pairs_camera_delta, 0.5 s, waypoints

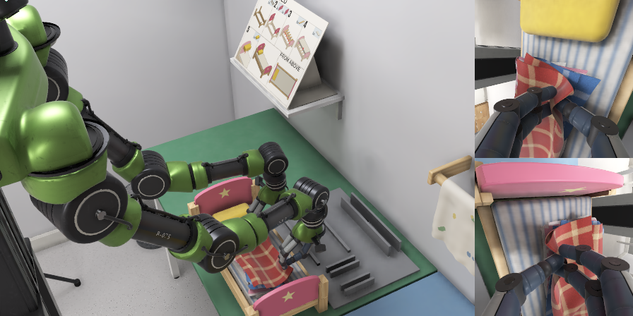R 139 291 1513, -46 82 33, -79 -20 -58, 0, tips 0 3 142, 12 14 144, -12 1 146. L 54 203 1634, -44 85 31, 76 17 62, 0, tips 0 7 146, 12 -5 147, -12 -4 148. Base. Camera 1292, -8 -79 -61

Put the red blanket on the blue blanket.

R: position x=+5 y=+8 z=+8 rotation rx=-0.8 ry=-0.7 rz=+1.1 grip=+1 thumb thumb_x=+0 thumb_y=+15 thumb_z=-10 index index_x=+0 index_y=-8 index_z=-3 middle middle_x=+0 middle_y=-18 middle_z=-9 | L: position x=+5 y=+6 z=+7 rotation rx=-0.7 ry=-0.9 rz=+1.2 thumb thumb_x=+0 thumb_y=-25 thumb_z=-15 index index_x=+0 index_y=+19 index_z=-10 middle middle_x=+0 middle_y=+21 middle_z=-12 | base forward=+0 left=+0 turn_left=+0.0
